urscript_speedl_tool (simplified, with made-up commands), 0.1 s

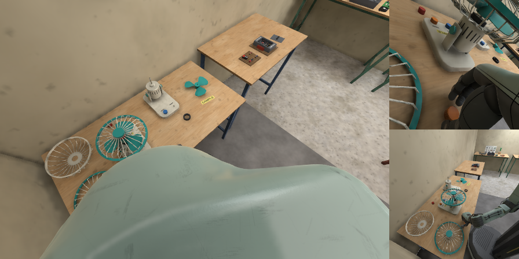R -353 882 101, 0 100 0, 18 0 98, 41, tips 20 26 149, 30 86 150, 8 86 150, -13 48 80. Base. Camera 915, 0 89 46, 100 0 0

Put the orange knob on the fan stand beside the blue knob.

speedl(in_tool([0.002, -0.001, 0.039, 0.00, 0.00, 0.00]), a=5)
rq_move(165)
set_thumb([0.000, 0.000, 0.000])
set_index([0.000, 0.000, 0.000])
set_middle([0.000, 0.000, 0.000])
set_ring([0.000, 0.000, 0.000])
set_base([0.000, 0.000, 0.00])
